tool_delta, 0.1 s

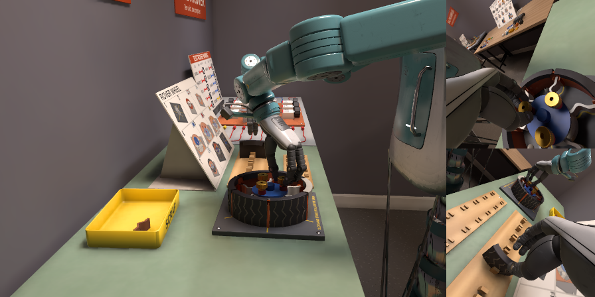R 92 294 1244, 0 100 0, -14 0 -99, 24, tips 15 27 125, 24 66 125, 7 66 125. L 127 307 827, 0 100 0, -69 0 72, 17, tips 16 -32 124, 24 -63 125, 6 -63 124. Base. Camera 387, -1 27 96, 100 2 0

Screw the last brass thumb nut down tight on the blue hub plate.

R500500500500500500499t500500500i500500500m500500500 L500500501500500500486t500498499i499501499m500501499 B500500500
